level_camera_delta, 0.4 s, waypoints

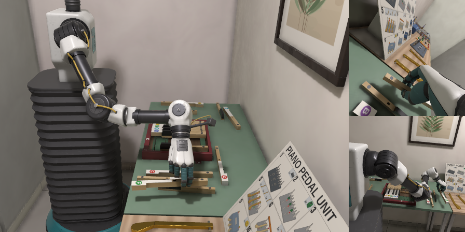R 47 592 791, 0 100 -5, 4 -5 -100, 8, tips 15 36 124, 24 58 126, 6 59 125, -10 40 59, -21 40 53. Base. Camera 665, 1 42 91, 100 -2 0

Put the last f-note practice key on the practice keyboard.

R500492500501500500492t502514495i498493497m500494497r500501499l500501498 B500500500
